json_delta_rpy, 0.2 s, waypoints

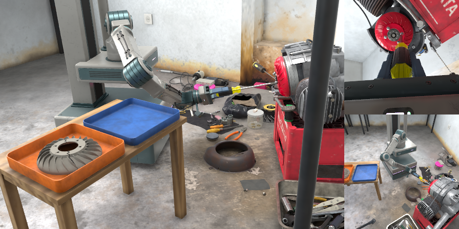R 558 -14 335, 97 13 18, 6 65 -76, 31. Base. Camera 745 -1589 952, -25 87 -42, 97 25 -6

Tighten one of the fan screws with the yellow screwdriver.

{"arm": {"position": {"x": -2.0, "y": -0.9, "z": -0.4}, "rotation": {"roll": -47.5, "pitch": -9.3, "yaw": -5.9}, "grip": 0.19}, "base": {"forward": 0.2, "left": 0.0, "turn_left": 0.0}}
